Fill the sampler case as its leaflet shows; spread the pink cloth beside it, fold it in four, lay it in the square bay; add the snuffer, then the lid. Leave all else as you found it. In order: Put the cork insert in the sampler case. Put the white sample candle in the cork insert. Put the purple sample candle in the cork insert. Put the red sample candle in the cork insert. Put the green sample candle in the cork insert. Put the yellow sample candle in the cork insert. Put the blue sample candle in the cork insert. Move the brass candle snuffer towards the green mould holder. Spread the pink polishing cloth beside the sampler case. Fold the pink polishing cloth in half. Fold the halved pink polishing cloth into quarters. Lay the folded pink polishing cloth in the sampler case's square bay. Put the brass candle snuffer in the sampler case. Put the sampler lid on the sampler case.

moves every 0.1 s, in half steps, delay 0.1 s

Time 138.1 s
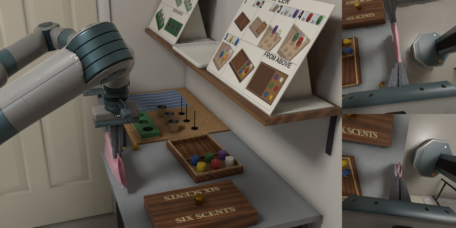C523 R456649529493598516405498470002e466545442 L442648572509594467405498469002e377582655

R575572521492500528500e550608533 L575572521492502528500
R580562522492500528500 L580560524492500528500
R578554525492500529500 L580554524492500528500
R578552525492500529500 L578550525492500529500e591538448
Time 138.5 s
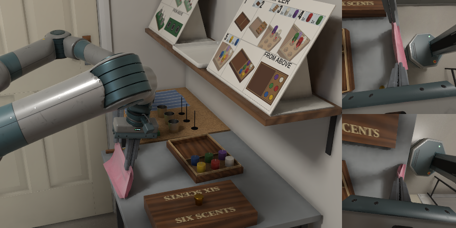C523 R466661532478597511406482470002e474561446 L452661575494592462406482471002e387589651

R578550523492500529500 L578550523492500529500e593540441
R573548520492500528500 L573546520492500528500e588538438
R564542518491500526500 L566542518493498525500
R555536517492500523500 L557536516494498523500
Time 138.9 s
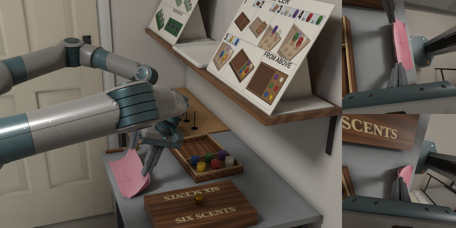C523 R479669536462592506411465471002e478578455 L464669579479588457411465472002e402595643

R546532515493500519500 L548532513496500520500
R541528511494500516500 L541528511495500518500
R529522508496500514500 L529520508496500514500
hold
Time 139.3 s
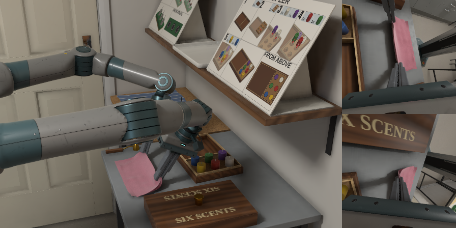C523 R487675539451587502416453473002e478591467 L473674582468583454416453474002e413601633

hold
R499498498 L499498498
hold
hold
